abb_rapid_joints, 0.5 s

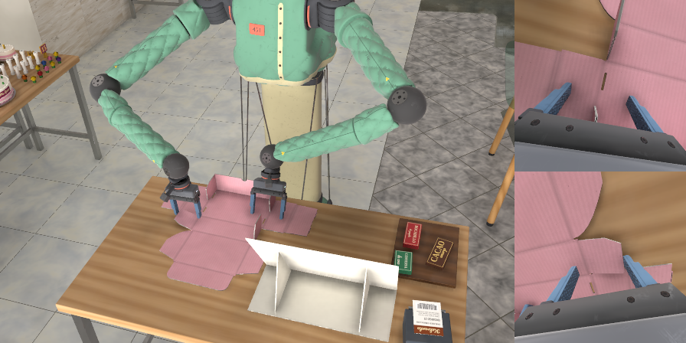R joints 59 42 -84 102 65 -77 62, 713 -157 34, 0 5 -100, -2 -100 -5, 81. L joints 78 38 -121 119 32 -65 102, 627 116 18, 43 -1 -90, -2 -100 0, 100. Torso joints 798. Base. Camera 2028 634 1346, -74 -29 -61, -32 95 -6
T_ROB_R: MoveAbsJ [58.7,42.0,-84.0,101.7,65.0,-77.2,61.9], vmax, fine, tool0;
T_ROB_R: g_MoveTo 81.1;
T_ROB_L: MoveAbsJ [77.8,38.5,-120.9,118.6,31.6,-65.2,102.3], vmax, fine, tool0;
T_ROB_L: g_MoveTo 100.2;
Set_torso [797.9];
Set_base [0.0,0.0,0.0];

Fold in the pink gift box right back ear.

T_ROB_R: MoveAbsJ [59.9,41.2,-82.8,103.3,66.4,-79.1,63.3], vmax, fine, tool0;
T_ROB_R: g_MoveTo 79.6;
T_ROB_L: MoveAbsJ [76.8,38.2,-121.1,117.9,29.4,-65.4,103.5], vmax, fine, tool0;
Set_torso [796.7];
Set_base [-0.1,0.1,0.0];
